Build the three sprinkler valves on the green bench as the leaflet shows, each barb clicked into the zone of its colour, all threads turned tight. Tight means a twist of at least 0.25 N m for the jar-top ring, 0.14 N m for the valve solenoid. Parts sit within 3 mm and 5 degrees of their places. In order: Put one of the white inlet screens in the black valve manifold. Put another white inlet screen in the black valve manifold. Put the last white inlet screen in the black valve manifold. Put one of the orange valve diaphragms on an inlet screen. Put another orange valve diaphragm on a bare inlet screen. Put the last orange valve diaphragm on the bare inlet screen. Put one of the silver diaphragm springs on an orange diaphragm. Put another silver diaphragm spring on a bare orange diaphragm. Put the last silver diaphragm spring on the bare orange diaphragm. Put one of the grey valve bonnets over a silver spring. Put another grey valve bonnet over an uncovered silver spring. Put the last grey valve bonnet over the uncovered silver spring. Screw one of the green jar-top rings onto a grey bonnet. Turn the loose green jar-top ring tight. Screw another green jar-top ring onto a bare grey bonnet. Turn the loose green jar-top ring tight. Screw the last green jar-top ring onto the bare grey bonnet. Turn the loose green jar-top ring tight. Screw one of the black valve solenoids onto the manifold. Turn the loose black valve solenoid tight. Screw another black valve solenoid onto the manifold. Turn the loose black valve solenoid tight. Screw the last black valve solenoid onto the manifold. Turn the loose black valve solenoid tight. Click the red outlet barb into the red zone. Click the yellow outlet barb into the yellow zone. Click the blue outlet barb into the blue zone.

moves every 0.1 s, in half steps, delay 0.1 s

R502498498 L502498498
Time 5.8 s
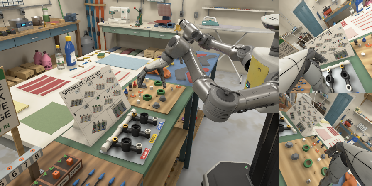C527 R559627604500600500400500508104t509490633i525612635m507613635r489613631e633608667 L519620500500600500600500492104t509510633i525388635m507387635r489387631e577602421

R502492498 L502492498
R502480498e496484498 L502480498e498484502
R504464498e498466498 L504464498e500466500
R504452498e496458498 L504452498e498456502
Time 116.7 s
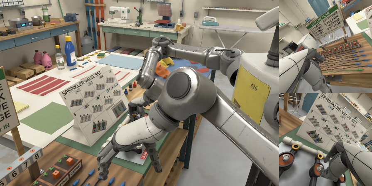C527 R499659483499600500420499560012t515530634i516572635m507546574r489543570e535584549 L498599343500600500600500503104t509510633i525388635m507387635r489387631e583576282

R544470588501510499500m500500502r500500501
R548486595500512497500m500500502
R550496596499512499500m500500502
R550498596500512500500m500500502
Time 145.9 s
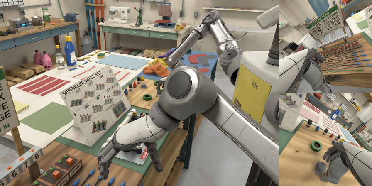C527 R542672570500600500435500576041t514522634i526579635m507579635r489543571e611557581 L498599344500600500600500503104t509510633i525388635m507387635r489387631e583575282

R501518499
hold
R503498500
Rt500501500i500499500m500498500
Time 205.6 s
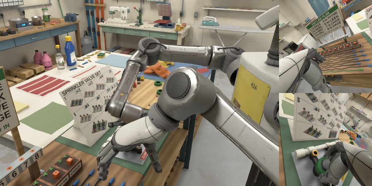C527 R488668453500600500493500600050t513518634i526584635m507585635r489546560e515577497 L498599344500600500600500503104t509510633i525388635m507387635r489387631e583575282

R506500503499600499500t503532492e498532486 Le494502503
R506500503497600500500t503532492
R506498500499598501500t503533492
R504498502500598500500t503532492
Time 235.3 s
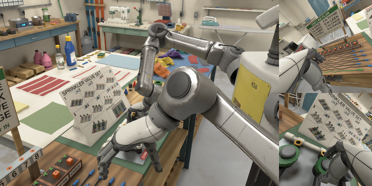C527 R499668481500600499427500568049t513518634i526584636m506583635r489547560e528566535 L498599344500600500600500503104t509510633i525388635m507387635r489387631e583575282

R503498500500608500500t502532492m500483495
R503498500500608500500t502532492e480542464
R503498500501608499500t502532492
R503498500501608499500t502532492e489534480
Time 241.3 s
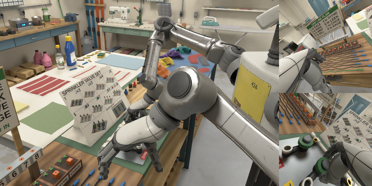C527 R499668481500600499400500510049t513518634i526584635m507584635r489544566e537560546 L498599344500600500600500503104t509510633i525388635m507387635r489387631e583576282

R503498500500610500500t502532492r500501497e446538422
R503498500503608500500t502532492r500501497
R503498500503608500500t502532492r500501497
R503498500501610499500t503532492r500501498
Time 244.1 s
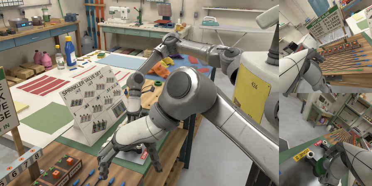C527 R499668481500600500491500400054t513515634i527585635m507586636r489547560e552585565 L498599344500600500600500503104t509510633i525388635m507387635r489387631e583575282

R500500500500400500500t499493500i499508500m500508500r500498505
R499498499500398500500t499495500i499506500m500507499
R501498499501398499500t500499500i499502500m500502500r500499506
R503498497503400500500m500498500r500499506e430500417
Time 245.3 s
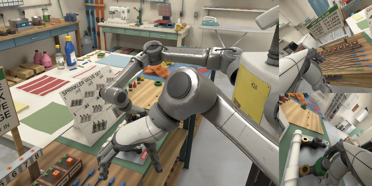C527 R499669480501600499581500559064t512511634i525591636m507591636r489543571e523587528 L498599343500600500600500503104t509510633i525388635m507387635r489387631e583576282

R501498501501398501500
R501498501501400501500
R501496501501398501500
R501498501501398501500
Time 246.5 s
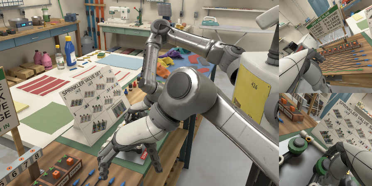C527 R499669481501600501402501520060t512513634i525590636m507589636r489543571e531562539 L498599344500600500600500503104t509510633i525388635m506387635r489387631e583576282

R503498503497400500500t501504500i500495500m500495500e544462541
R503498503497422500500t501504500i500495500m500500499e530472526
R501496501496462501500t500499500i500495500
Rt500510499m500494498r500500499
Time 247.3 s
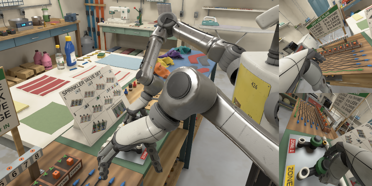C527 R499669481500600500407500464050t513518634i526584635m507585635r489543568e541557550 L498599344500600500600500503104t509510633i525388635m506387635r489387631e583575282

R501498499500596500500t502531492r500500497
R501498499500604500500t502531492r500500497
R501498499500608500500t503532492r500501497e443538430
R503498500503608500500t503532492r500501497
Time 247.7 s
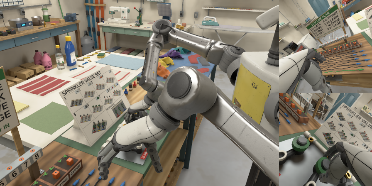C527 R499669481500600499408501539050t513518634i526584635m507584635r489544564e531565540 L498599344500600500600500503104t509510633i525388635m507387635r489387631e583576282

R503498500503606500500t503532492m500484496r500501497
R503498500501606499500t503532492
R504498502501606499500t503532492r500501498
R504498502500606500500t503532492
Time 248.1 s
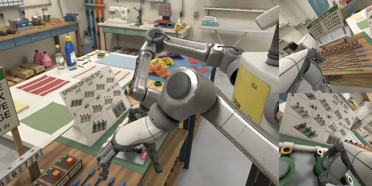C527 R499669481500600499455501589050t513518634i526584635m507585635r489545561e524572530 L498599343500600500600500503104t509510633i525388635m507387635r489387631e583576282

R503498500500606500500t503532492r500502499
R504498502501604499500t503531492e487524471
R504498502500604500500t503531492e491516479
R504498502500604500500t503532492
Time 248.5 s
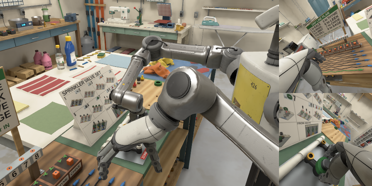C527 R499669481500600500544500590050t513518634i526584635m507585635r489547560e521580523 L498599344500600500600500503104t509510633i525388635m506387635r489387631e583575282

R504498502500604500500t503531492
R504498502499604501500t503532492
R506498500499604501500t503532492
R506498500497604500500t503532492e521528546
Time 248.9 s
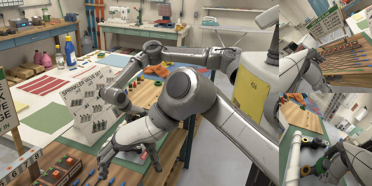C527 R499669481500600501592500540050t513518634i526584635m507584635r489547560e522586527 L498599344500600500600500503104t509510633i525388635m507387635r489387631e583575282

R506498500497604500500t503532492 Le491504503
R506498500499606501500t503532492e542528568
R506498500499606501500t503532492
R504498499499604501500t503532492
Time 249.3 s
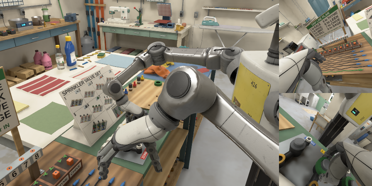C527 R499669481500600501588500452050t513517634i526583635m507584635r489547560e532593544 L498599344500600500600500503104t509510633i525388635m507387635r489387631e584575282

R504498499499596501500t503532492
R503498500497582503500t503532492
R503498500497566503500t503533492
R504498499497556503500t503533491
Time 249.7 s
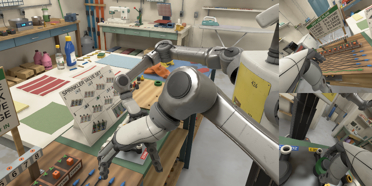C527 R499669481501600501547501412050t513518634i526583635m507584635r489547560e541593555 L498599344500600500600500503104t509510633i525388635m507387635r489387631e583575282

R504498499497544503500t503532492
R503498500499528501500t503533492
R503498500499518501500t503533492
R504498499499514501500t503533491
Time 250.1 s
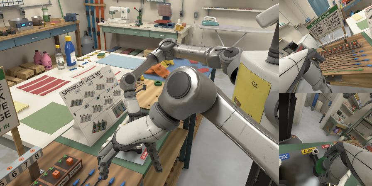C527 R499669481501600500520500402049t513517634i526583635m507584635r489547560e547591561 L498599344500600500600500503104t509510633i525388635m507387635r489387631e583575282

R503498500499512501500t504533491
R503498500499512501500t503533492
R504498499500514500500t503533492
R504496499500516500500t503532492
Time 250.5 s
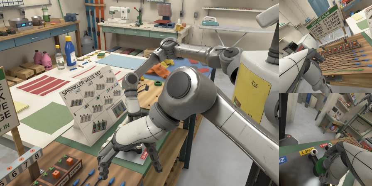C527 R499669481500600500510500400049t513518634i526583635m507584635r489547560e549590563 L498599344500600500600500503104t509510633i525388635m507387635r489387631e583575282

R503498500499518501500t504533492
R503498500499520501500t504533492
R504498499500518500500t504533492
Rt504533492
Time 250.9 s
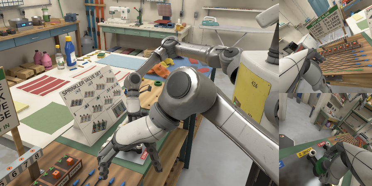C527 R499669481500600500498500400049t513517634i527582635m508584635r489547560e551589564 L498599344500600500600500503104t509510633i525388635m506387635r489387631e583575282

Rt504533492i497487498
Rt504533492
Rt504533492
Rt504533491
Rt505533491
Rt502517497i498493499m499492498
Rt500500501i500499500m500499500
Rt500499500i500501500m500501500
hold
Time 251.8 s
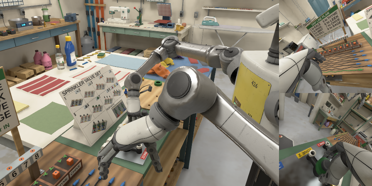C527 R499669481500600500497500400051t513516634i528582635m508584635r489547560e551589565 L498599344500600500600500503104t509510633i525388635m507387635r489387631e583575282

R501498501t500501499i500502500m500501500
Rt500500499m500501500
Rt499496500i500505500m500505500
Rt499494500i499507500m500507500r500498505
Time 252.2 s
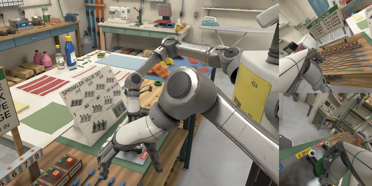C527 R499669481500600500495500400054t513514634i528584635m508586635r489547560e551589565 L498599344500600500600500503104t509510633i525388635m507387635r489387631e583575282

Rt499496500i498506500m499506500
Rt500499500m499502500r500499506
R501498501500484500500t500501500m499499500r500499506
R501498501500454500500r500499505
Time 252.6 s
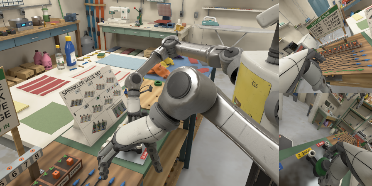C527 R499669481500600500495500400066t512510634i526591635m507592635r489545565e551589565 L498599344500600500600500503104t509510633i525388635m507387635r489387631e583575282

R501500499500432500500t500501500r500499504
R501500499500424500500
R501498499501422501500
R501498499503422500500
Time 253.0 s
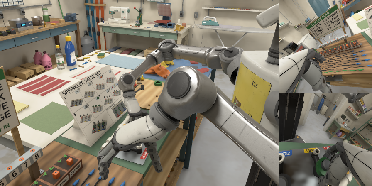C527 R499669481500600499539499408064t512511634i526591635m507591635r489544571e544593559 L498599344500600500600500503104t509510633i525388635m507387635r489387631e583575282

R501498499501440499500
R501498499501470499500
hold
R503498503
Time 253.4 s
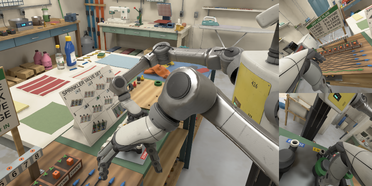C527 R499669481500600499573499432064t512511634i526591635m507591635r489544571e537594550 L498599343500600500600500503104t509510633i525388635m506387635r489387631e583575282

Rt501504500i500497500m500497500
Rt501505500i500495500m500495500
Rt501505500
Rt501504500i500495500m500495500
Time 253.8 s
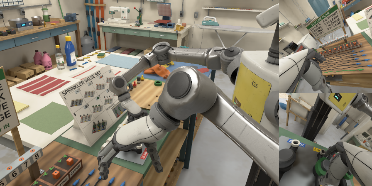C527 R499669481500600500573500432059t513513634i526588635m507589635r489544571e537594550 L498599344500600500600500503104t509510633i525388635m507387635r489387631e583575282

Rt500499500i500495500m500495500
Ri500495500m500495500
Rt500501500i500499500m500499500
Rt501515499i499495499m500496499r500500499
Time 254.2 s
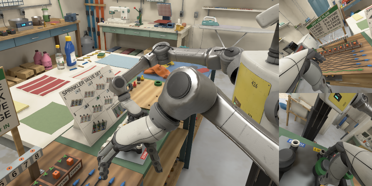C527 R499669481500600500573500432054t513513634i526584636m507584635r489544571e537594550 L498599344500600500600500503104t509510633i525388635m507387635r489387631e583575282

Rt502526496i499489498m500490497r500500497
Rt503533493i498484497m500485496
Rt502531493r500500497
Rt502532493i498482497m499483496r500500497
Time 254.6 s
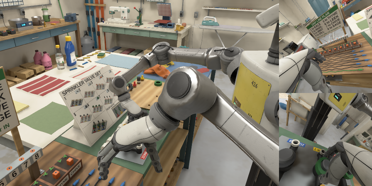C527 R499669481500600500573500432050t513517634i526583635m507583635r489544569e537594550 L498599344500600500600500503104t509510633i525388635m507387635r489387631e583575282

Rt502532493r500500497
Rt502532492r500500497
Rt502533492i498484497m500485495r500501497
R501498501500508500500t502533492r500501497
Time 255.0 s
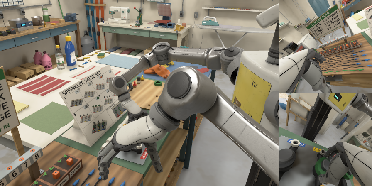C527 R499669481500600500573500432049t513516634i526582636m506582635r489544565e537594550 L498599344500600500600500503104t509510633i525388635m507387635r489387631e583575282

R501498501500522500500t502533492r500501497
R501498501500530500500t502533492
R501498501500534500500t502533492r500501498
R503498503499530501500t502533492
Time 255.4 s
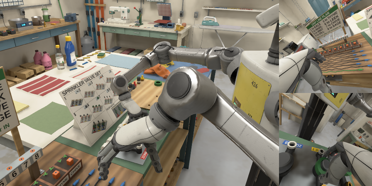C527 R499669481500600501565500424049t513516634i528582636m507582635r489545561e539594552 L498599343500600500600500503104t509510633i525388635m507387635r489387631e583575282

Rt502533492r500501499
Rt502533492
Rt502533492
Rt503533492
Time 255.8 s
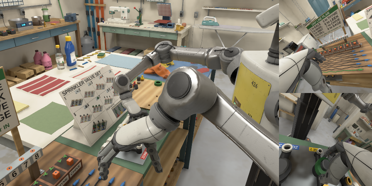C527 R499669481500600500557500418049t513516634i528581636m507582635r489546560e541594555 L498599343500600500600500503104t509510633i525388635m507387635r489387631e583575282

Rt501517497i498492498m499492498
Rt500501500i500499500m500499500
Rt500499500i500501500m500501500
hold
Rt500500499i500501500m500501500
Rt500499500i500501500
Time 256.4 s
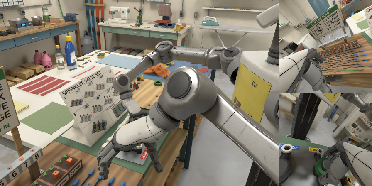C527 R499669481500600500555500416054t513514634i528583636m508585635r489546560e541594555 L498599344500600500600500503104t509510633i525388635m507387635r489387631e583575282

Rt499496500i500505500m500504500r500500501
Rt499495500i498509500m500508500r500498505
Rt500497500i498507500m499507500r500499506
Rt500499500i498503500m499503500r500499506
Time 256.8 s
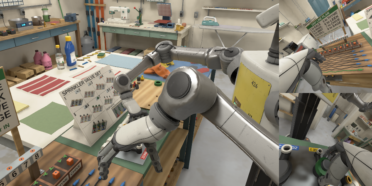C527 R499669481500600500554500416064t512510634i527590636m508591635r489545563e541594555 L498599344500600500600500503104t509510633i525388635m506387635r489387631e583575282

R503488500500484500500t500501500m499499500r500499506
R503466500500456500500r500499505
R501446499500428500500t500501500m500499500
R500434497501408499500t500501500
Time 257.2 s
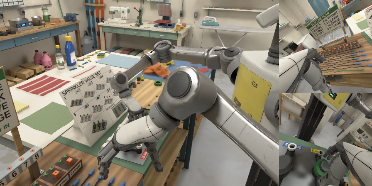C527 R499664481500600499572500430065t512510634i526591636m506591635r489544570e539593553 L498599344500600500600500503104t509510633i525388635m507387635r489387631e583575282

R505434514503402500500
R514446541503402500500e474452464
R523462571501414499500t500498500i500501500m500502500
R529476594501430499500
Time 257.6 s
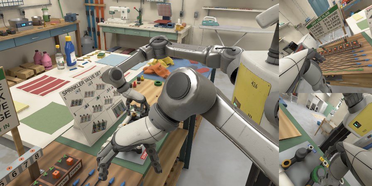C527 R501652487499600499600501495064t512511634i526591636m507591635r489544571e531584544 L498600343500600500600500503104t509510633i525388635m507387635r489387631e583575282

R530490607503444500500e529452533
R529496610504454499500i500501500e536452538
R531496608503458497500
R532496607501460499500
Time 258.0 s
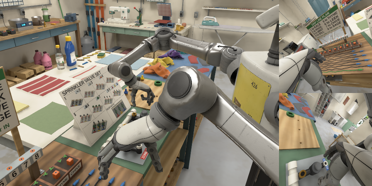C527 R507650510500600499594501535067t512509634i526592636m507593635r489544571e538574552 L498599344500600500600500503104t509510633i525388635m507387635r489387631e583575282

R532498607503460500500
R531500608503460500500
R531498608501460499500
R532498607501460499500
